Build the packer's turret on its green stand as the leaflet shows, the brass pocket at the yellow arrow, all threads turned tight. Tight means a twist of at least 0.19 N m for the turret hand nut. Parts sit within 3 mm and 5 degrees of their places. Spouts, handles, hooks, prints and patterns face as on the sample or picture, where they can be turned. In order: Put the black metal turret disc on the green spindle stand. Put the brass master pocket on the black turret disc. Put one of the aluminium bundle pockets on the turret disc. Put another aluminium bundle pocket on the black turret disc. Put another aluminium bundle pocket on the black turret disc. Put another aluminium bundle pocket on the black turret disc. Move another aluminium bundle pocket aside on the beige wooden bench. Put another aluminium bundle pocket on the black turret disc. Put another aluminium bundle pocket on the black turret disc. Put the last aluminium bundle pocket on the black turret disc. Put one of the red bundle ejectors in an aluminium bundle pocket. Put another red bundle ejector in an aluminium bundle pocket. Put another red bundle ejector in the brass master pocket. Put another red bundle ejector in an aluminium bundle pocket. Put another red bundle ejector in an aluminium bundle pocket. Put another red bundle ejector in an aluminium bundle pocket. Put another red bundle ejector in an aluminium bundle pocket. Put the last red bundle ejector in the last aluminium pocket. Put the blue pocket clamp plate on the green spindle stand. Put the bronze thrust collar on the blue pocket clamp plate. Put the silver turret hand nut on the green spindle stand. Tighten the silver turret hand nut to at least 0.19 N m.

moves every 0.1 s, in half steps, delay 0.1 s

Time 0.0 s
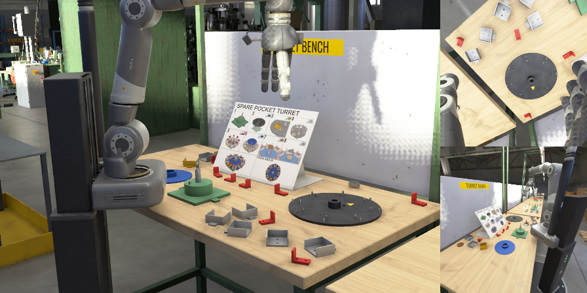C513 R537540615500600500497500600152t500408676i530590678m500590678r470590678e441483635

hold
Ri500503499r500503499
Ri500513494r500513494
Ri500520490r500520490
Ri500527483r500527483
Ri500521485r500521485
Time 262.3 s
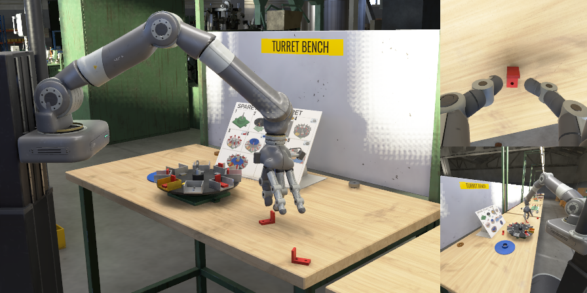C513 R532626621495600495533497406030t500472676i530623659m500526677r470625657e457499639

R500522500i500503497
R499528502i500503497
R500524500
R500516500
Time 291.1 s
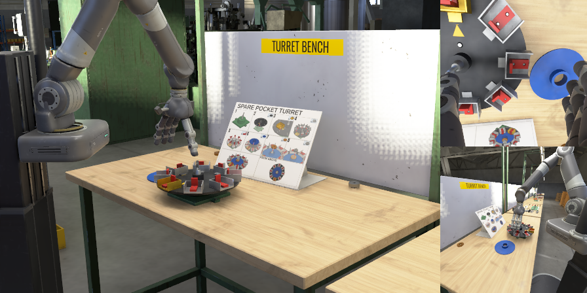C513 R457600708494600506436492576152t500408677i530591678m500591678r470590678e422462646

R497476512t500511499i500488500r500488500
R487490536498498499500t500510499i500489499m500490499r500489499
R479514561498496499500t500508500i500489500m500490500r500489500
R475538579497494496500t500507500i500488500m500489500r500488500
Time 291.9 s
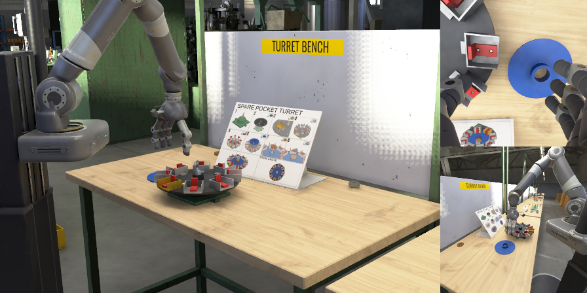C513 R451607730496600502432496573112t500428676i530562678m500563678r470561678e431468662

R473556578498494495500t500509500i500488500m500488500r500488500
R479558561499494497500t500510500i500495500m500488500r500495500
R486556542499496497500t500511500i500495500m500495500r500495500
R493546519501498498500t500511500i500496500m500496500
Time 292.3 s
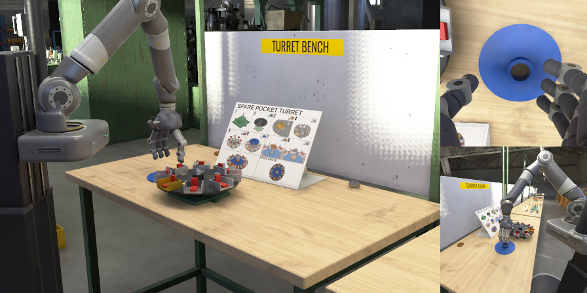C513 R445620746499600500428499569088t500438676i530549678m500549678r470548678e436478680

R497532507t500510499
R500516500t500504500i500499500m500499500r500499500
Rt500503500i500496500m500496500r500497500
R500500500t500503500i500499500m500499500r500499500
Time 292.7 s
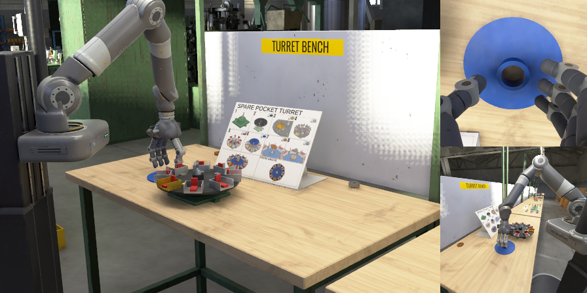C513 R444627749500600500427500569074t500449676i530545678m500546678r470545678e438483685

Rt500505500i500498500m500498500r500498500
R500502500t500503500i500501500m500501500r500501500
R501520498t500505500i500498500m500498500r500498500
R499536497t500501500i500501500m500501500r500501500
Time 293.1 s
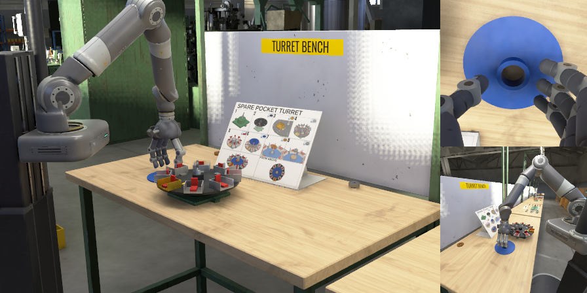C513 R444627749500600500427500569069t500452676i530544678m500544678r470544678e438483686

R498536499
R499524502r500501500
R501512498
hold
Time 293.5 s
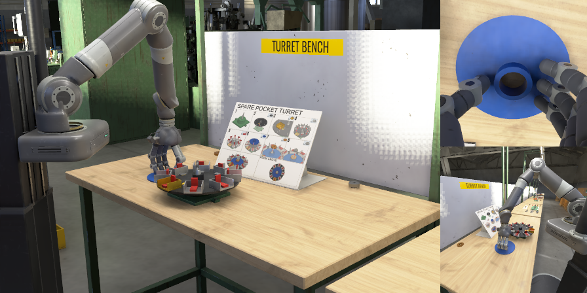C513 R444634749500600500427500569068t500453676i530544678m500544678r470544678e440487689

hold
hold
Rt500504500i500496500m500496500r500496500
Rt500505500i500495500m500495500r500495500
Rt500505500i500495500m500495500r500495500
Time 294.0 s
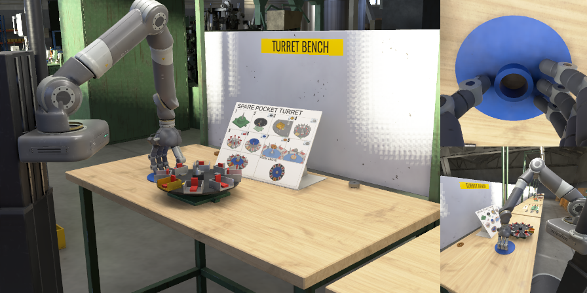C513 R444635749500600500427500569065t500455676i530543678m500543678r470543678e440487689

Rt500505500i500495500m500495500r500495500
Rt500505500i500495500m500495500r500495500
Rt500506500i500495500m500495500r500495500
Rt500506500i500495500m500494500r500495500
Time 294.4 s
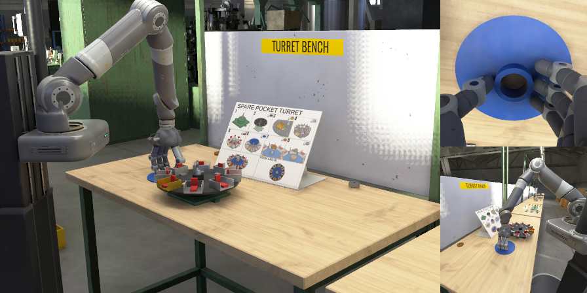C513 R444635749500600500427500569054t500460676i530537678m500538678r470537678e440487689

Rt500501500i500495500m500499500r500495500
Ri500495500r500495500
Ri500495500r500495500
Ri500495500r500495500
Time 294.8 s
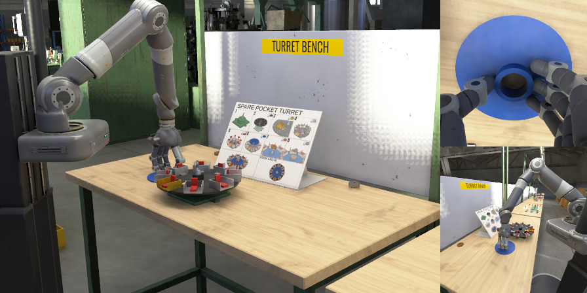C513 R444635749500600500427500569053t500461676i530531678m500537679r470531678e440487689

Ri500495500r500495500
Ri500495500r500495500
Ri500495500r500495500
Ri500495500r500495500
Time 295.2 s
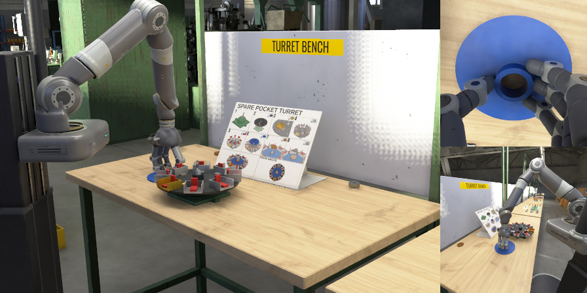C513 R444635749500600500427500569053t500461676i530525678m500537679r470525678e440487689

Ri500495500r500495500
Ri500499500r500495500
R500500500r500495500
Rt500513497i500494498m500493498r500495498
Rt500525493i500487496m500487497r500490496
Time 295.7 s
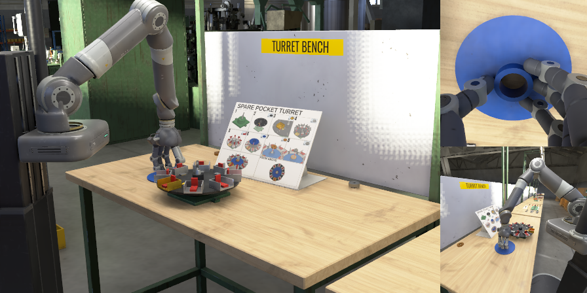C513 R444635749500600500427500569053t500461676i530522678m500537679r470519679e440487689

R500498500t500527491i500486495m500486496r500489495
R500484500m500485497
R500468500t500523493i500490497m500486497
R501446498t500526491i500488496m500484496r500487495
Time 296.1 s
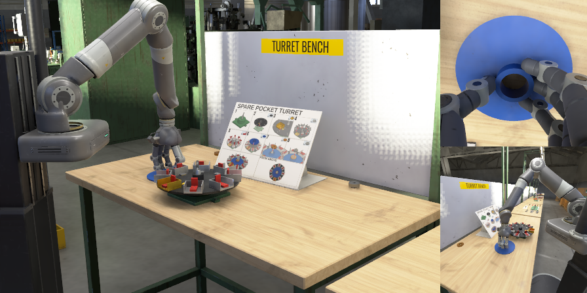C513 R445633749500600500427500569049t500464676i530519677m500536678r470519678e440486688

R502428492t500529490i500487495m500482496r500486494
R505408485500502500500t500530489i500486495m500481496r500485494
R515402469m500481495
R529416445500504500500
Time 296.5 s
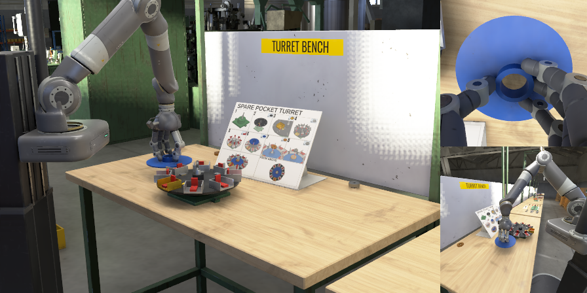C513 R446616747500600500428500569048t500465675i530519678m500536678r470519678e435477681

R539438423
R546456409499506502500
R548466401499506502500
R548472401500506500500
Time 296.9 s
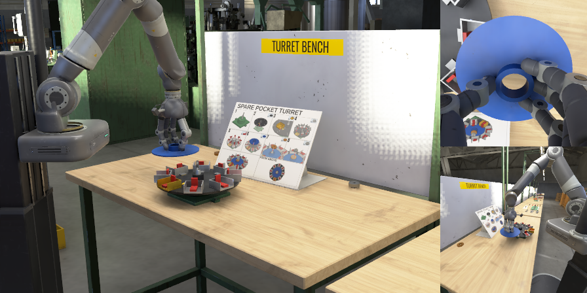C513 R454604729500600501430499572048t500465675i530518678m500536678r470519678e429467665

R550472402
R549470404497504501500
R547470403497506501500
R547474403
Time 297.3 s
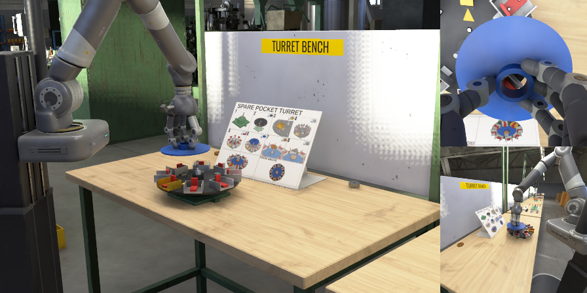C513 R465598708500600501433499574048t500465675i530518678m500536678r470519678e423462651

R545484406500504500500e488496452
R537518427500504500500
R526554450
R513568477
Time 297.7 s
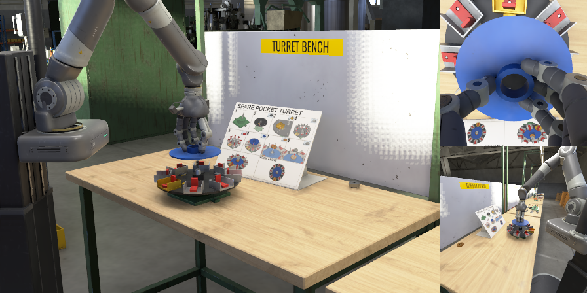C513 R474599690499600501435499576048t500465675i530518677m500536678r470519678e421461641

R502562496
R497544501
R497528501
R499514502
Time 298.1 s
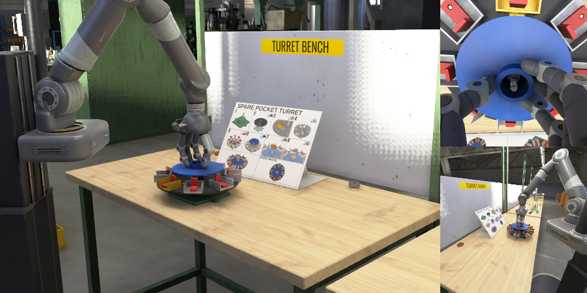C513 R475611688499600501435499576048t500465675i530518678m500536678r470519678e430467641

hold
hold
hold
hold
R501498498
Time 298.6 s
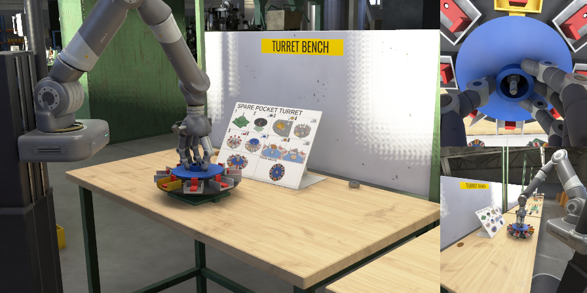C513 R475613688500600501435499576048t500465675i530518678m500536678r470519678e431468641

R502502496
R501504498
R500506500
R500508500
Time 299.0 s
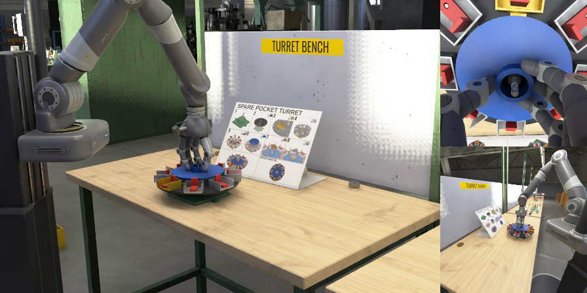C513 R475614688500600501435499576048t500465675i530518678m500536678r470519678e432468641

R500510500
R500510500
R498508499
R498508499
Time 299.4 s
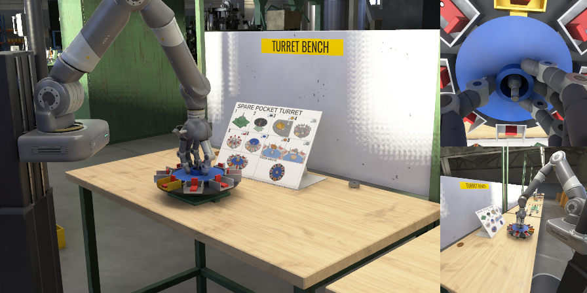C513 R475616688500600501435499576048t500465675i530518678m500536678r470519678e434470642

R500508500
R500508500
R500508500
R498506499
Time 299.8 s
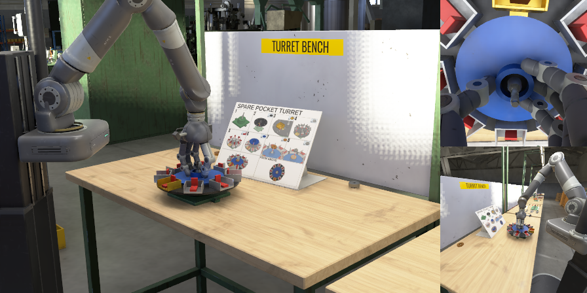C513 R475619688499600500435499576048t500465675i530518678m500536678r470519678e435471642

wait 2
R500500500t500520494i500492497m500487497r500490496
R500498500t500505499i500498499m500497499r500498499
Rt500499500i500501500m500501500r500501500
R500496500t500498500i500502500m500502500r500502500
R500490500t500497500i500503500m500503500r500503500
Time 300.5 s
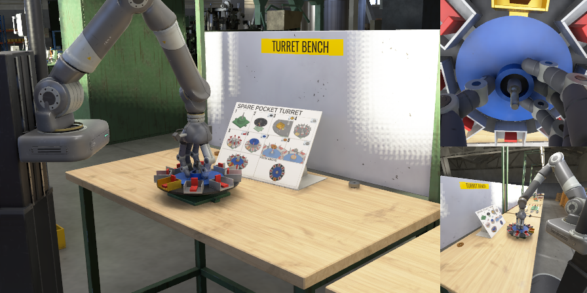C513 R475619688499600500435499576052t500463676i530520678m500538678r470521678e436471643

R500480500t500495500i500507500m500505500r500507500
R501458498499502502500t500486500i500523500m500512500r500523500
R500440500t500489500i500527499m500508500r500523500
R500452500500500500500t500495500i500517500m500503500r500515500
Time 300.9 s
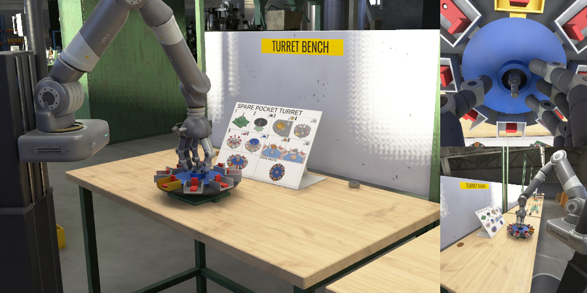C513 R475612688499600500435499576068t500454676i530535678m500546678r470535678e433469642

R500476500t500501500i500505500m500497500
R500494500
hold
hold
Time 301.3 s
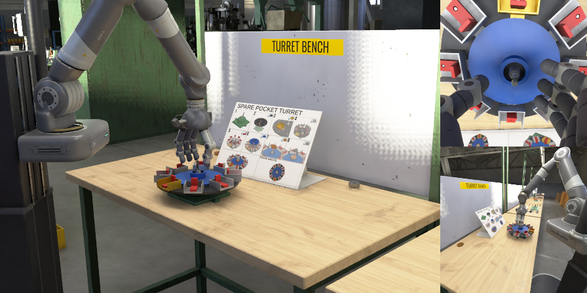C513 R475607688499600500435499576069t500452676i530545678m500545678r470545678e428465640

hold
hold
Rt500494503i500510502m500507502r500511501
R500498500t500479505i500532502m500521504r500534501
Rt500464502i500553495m500536501r500564488
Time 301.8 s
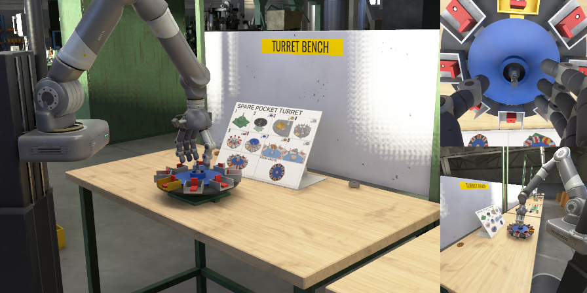C513 R475607688499600500435499576071t500452676i530547679m500546679r470547679e428466640

Rt500462497i500558484m500536497r500557485
Rt500475496i500545479m500525496r500538483
Rt500487497i500526483r500519487
Rt500494498i500513490m500504499r500511491
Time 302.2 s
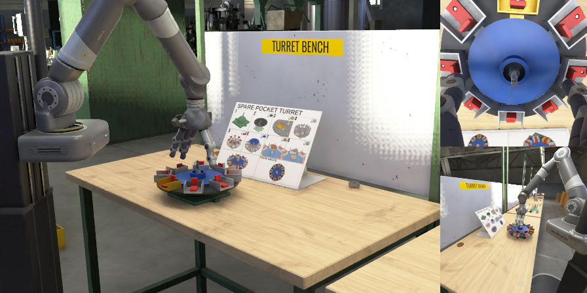C513 R475607688499600500435499576150t500413678i530612667m500587679r470613666e428465640

Ri500506495r500507494
R502498501t500502499m500496500
R510488503t500511499m500488500
R517478506t500511500m500488500
